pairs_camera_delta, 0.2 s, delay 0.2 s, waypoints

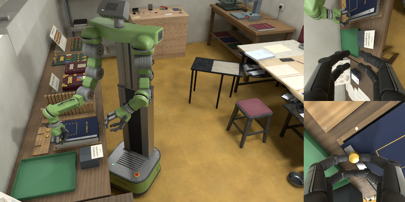R -597 273 1623, 6 82 57, 33 -56 76, 18, tips 19 -17 129, 18 17 129, -18 6 122, -18 -6 123. L -243 144 1397, -73 63 29, 66 53 53, 20, tips 18 18 147, 18 -18 146, -18 -18 146, -18 18 147. Base. Camera 1208, -1 -81 -58

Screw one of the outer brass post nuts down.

R: position x=-3 y=+1 z=-4 rotation rx=+0.2 ry=+12.3 rz=+9.4 grip=-16 thumb thumb_x=+0 thumb_y=+19 thumb_z=-10 index index_x=+0 index_y=-26 index_z=-16 middle middle_x=+0 middle_y=-14 middle_z=-6 ring ring_x=+0 ring_y=+14 ring_z=-7 | L: position x=+0 y=-1 z=+0 rotation rx=-0.1 ry=-0.1 rz=+0.1 grip=-1 thumb thumb_x=+0 thumb_y=+0 thumb_z=+0 index index_x=+0 index_y=+0 index_z=+1 middle middle_x=+0 middle_y=+0 middle_z=+1 ring ring_x=+0 ring_y=+1 ring_z=+0 | base forward=+0 left=+0 turn_left=+0.0
